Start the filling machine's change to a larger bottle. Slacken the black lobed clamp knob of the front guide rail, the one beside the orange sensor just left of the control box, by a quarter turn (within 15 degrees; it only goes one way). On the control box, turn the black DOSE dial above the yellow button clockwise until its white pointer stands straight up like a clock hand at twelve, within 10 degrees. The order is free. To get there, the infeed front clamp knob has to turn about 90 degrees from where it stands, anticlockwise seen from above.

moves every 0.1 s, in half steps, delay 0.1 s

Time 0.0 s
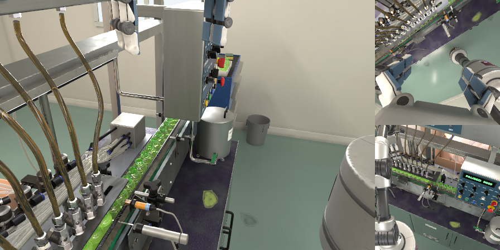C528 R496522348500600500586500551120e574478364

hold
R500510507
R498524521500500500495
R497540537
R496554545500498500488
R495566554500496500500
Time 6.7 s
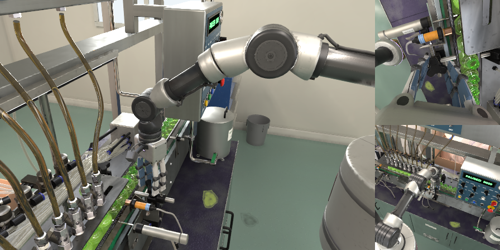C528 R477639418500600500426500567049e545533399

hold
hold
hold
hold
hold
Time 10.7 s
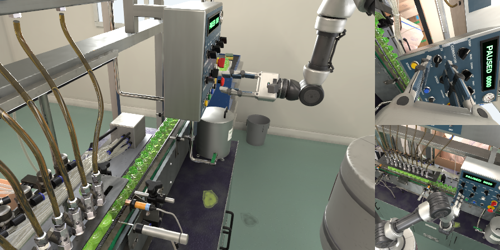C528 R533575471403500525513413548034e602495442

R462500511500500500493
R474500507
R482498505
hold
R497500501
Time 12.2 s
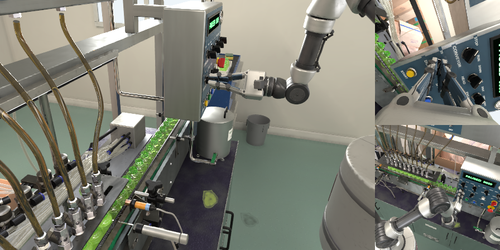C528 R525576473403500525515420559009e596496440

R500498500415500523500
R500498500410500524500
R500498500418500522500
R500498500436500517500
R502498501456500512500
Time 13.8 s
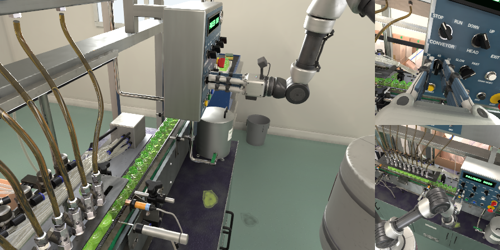C528 R525575473403500525525501597024e596495440

R533500491500500500526
R558500486
R577500482500500500526
R582500478
R574500480502500501520
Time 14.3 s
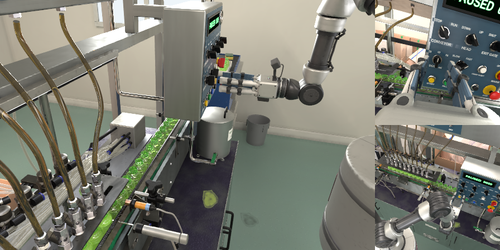C528 R537575470403500525525501597055e604494442

R556500485
R538500489
R518500495
hold
hold
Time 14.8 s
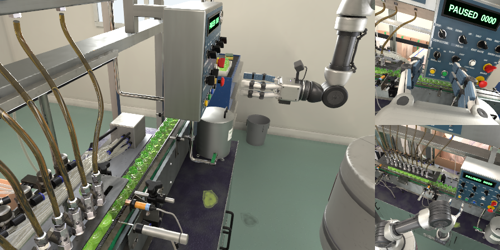C528 R551575466403500525525500597075e614493444

hold
hold
hold
R500500500
hold
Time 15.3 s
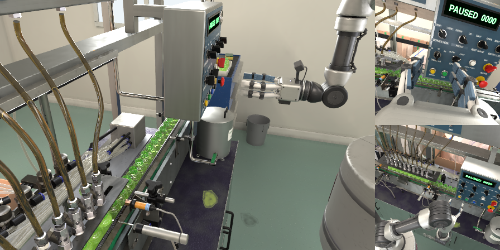C528 R550575466403500525525500597075e614494445

hold
hold
hold
hold
hold
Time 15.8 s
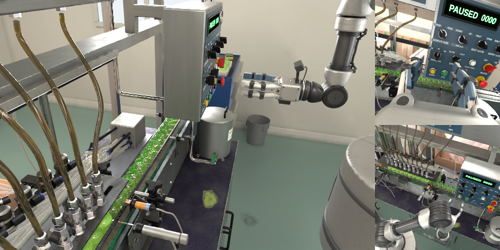C528 R551575466403500525525500597075e614494445

done
